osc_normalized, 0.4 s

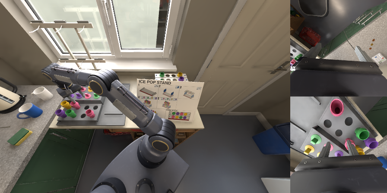R 621 -3 156, 0 0 -100, -1 100 0, 52. L 343 465 321, 0 0 -100, 0 100 0, 110. Base. Head -45 53. Camera 26 -50 688, 43 -43 -79, -70 -71 0

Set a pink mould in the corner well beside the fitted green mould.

[-0.002, -0.001, 0.001, 0.000, 0.000, 0.000, 0.05, -0.003, -0.001, 0.001, 0.000, 0.000, 0.000, -1.00, 0.074, 0.065, -0.003, 0.000, 0.000]
